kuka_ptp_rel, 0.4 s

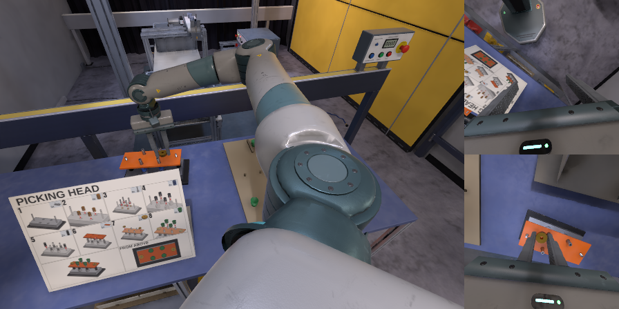R joints 89 63 -103 93 -91 76 -105, 596 -469 154, 0 0 -100, 70 72 0, 29. L joints 85 35 -63 120 -81 113 -94, 498 154 367, 0 0 -100, 0 100 0, 128. Torso joints 814. Base. Head -62 45. Camera 94 -74 722, 33 -63 -70, -89 -46 0

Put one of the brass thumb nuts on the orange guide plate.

R: PTP_REL {A1 0.93, A2 -12.77, A3 -0.32, A4 -17.09, A5 4.36, A6 1.37, A7 -10.96}
R: GRIP(0.2)
L: PTP_REL {A1 0.32, A2 -0.11, A3 0.13, A4 -0.08, A5 0.36, A6 0.17, A7 0.17}
SET_torso({t1 -2.9})
